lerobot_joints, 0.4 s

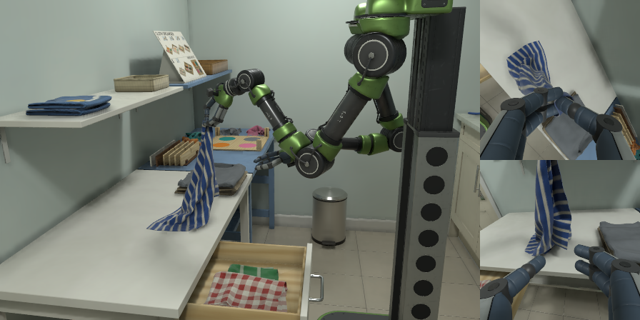R joints -18 -29 127 57 -39 43, 462 -59 988, 93 15 -32, 16 -99 0, 38, tips 0 -28 146, 12 27 147, -12 27 147. L joints -24 24 118 1 -72 158, 642 -1 1165, 56 -1 -83, 65 -61 45, 0, tips 0 3 141, 12 -5 144, -12 -5 144. Torso joints 658. Base. Camera 242 1457 1451, 18 -94 -28, -98 -18 -3
{"right_j1.pos": -17.5, "right_j2.pos": -29.5, "right_j3.pos": 126.7, "right_j4.pos": 57.0, "right_j5.pos": -39.4, "right_j6.pos": 43.2, "right_grip.pos": 31, "right_thumb_x.pos": 0.0, "right_thumb_y.pos": -28.2, "right_thumb_z.pos": 145.7, "right_index_x.pos": 11.5, "right_index_y.pos": 27.4, "right_index_z.pos": 146.8, "right_middle_x.pos": -11.5, "right_middle_y.pos": 27.3, "right_middle_z.pos": 146.7, "left_j1.pos": -24.4, "left_j2.pos": 23.9, "left_j3.pos": 118.2, "left_j4.pos": 0.8, "left_j5.pos": -72.3, "left_j6.pos": 158.3, "left_grip.pos": 0, "left_thumb_x.pos": 0.0, "left_thumb_y.pos": 2.7, "left_thumb_z.pos": 140.7, "left_index_x.pos": 11.5, "left_index_y.pos": -4.8, "left_index_z.pos": 143.7, "left_middle_x.pos": -11.5, "left_middle_y.pos": -5.1, "left_middle_z.pos": 144.2, "t1.pos": 657.7, "forward.pos": 0.0, "left.pos": 0.0, "turn_left.pos": 0.0}

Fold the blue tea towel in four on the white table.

{"right_j1.pos": -23.2, "right_j2.pos": -25.2, "right_j3.pos": 116.2, "right_j4.pos": 73.4, "right_j5.pos": -34.8, "right_j6.pos": 21.5, "right_grip.pos": 30, "right_thumb_x.pos": 0.0, "right_thumb_y.pos": -28.3, "right_thumb_z.pos": 145.7, "right_index_x.pos": 11.5, "right_index_y.pos": 27.1, "right_index_z.pos": 146.8, "right_middle_x.pos": -11.5, "right_middle_y.pos": 27.0, "right_middle_z.pos": 146.7, "left_j1.pos": -21.0, "left_j2.pos": 13.0, "left_j3.pos": 130.9, "left_j4.pos": 2.8, "left_j5.pos": -62.6, "left_j6.pos": 152.0, "left_grip.pos": 0, "left_thumb_x.pos": 0.0, "left_thumb_y.pos": -11.7, "left_thumb_z.pos": 132.6, "left_index_x.pos": 11.5, "left_index_y.pos": 8.0, "left_index_z.pos": 137.7, "left_middle_x.pos": -11.5, "left_middle_y.pos": 7.9, "left_middle_z.pos": 137.7, "t1.pos": 657.8, "forward.pos": 0.0, "left.pos": 0.0, "turn_left.pos": 0.0}
